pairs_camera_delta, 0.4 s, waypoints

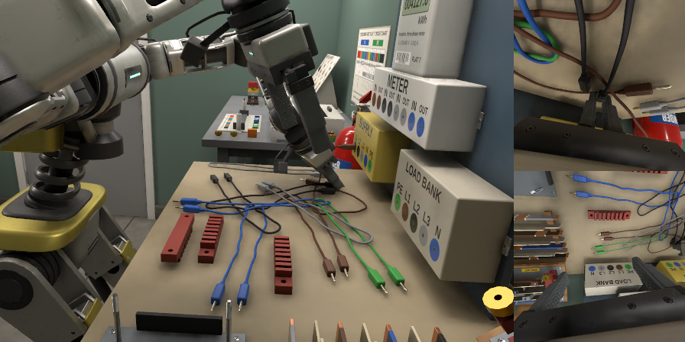R 55 -52 481, 37 84 38, -22 -32 92, 110. L 185 27 921, 58 69 42, -27 -32 91, 12. Base. Camera 334, 4 -95 -32

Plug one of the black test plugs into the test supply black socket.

R: position x=+0 y=+0 z=+0 | L: position x=+9 y=-3 z=+7 grip=+15 | base forward=+0 left=+0 turn_left=+0.0
